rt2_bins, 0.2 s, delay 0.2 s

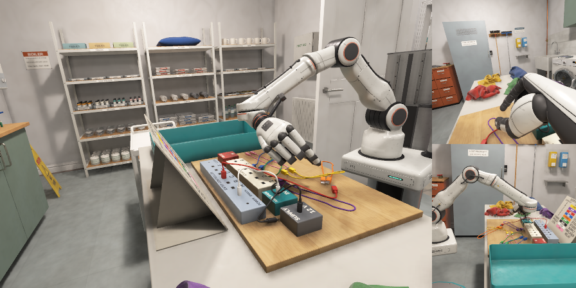R 627 36 133, -34 67 -66, 72 64 28, 6, tips 21 47 177, 22 86 178, 9 62 105, -14 57 94, -30 55 84. Base. Camera 1209 407 388, -53 -80 -29, -82 57 -6

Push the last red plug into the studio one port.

0 122 133 126 115 114 169 244 128 128 128 128 128 128 128 128 128 128 128 128 128 128 128 128 128 128
